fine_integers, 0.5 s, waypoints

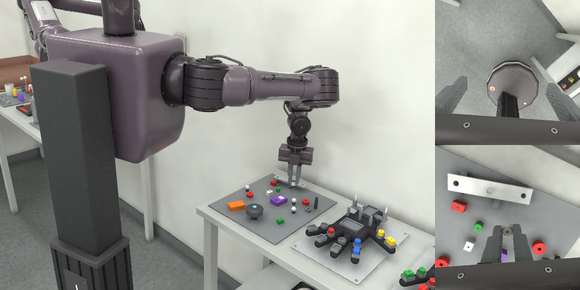R 545 -288 55, 0 0 -100, 19 -98 1, 14. L 424 287 314, 0 0 -100, 39 -92 0, 110. Base. Camera -679 -684 747, 79 45 -41, 50 -87 1
54535,-28818,5545,31219,3035,56,1388,42436,28726,31427,30752,6216,-58,11000,0,0,0

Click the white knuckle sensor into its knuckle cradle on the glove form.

48052,-34865,10986,31218,3471,4,0,42378,28682,31464,30748,6218,-40,11000,6,0,2
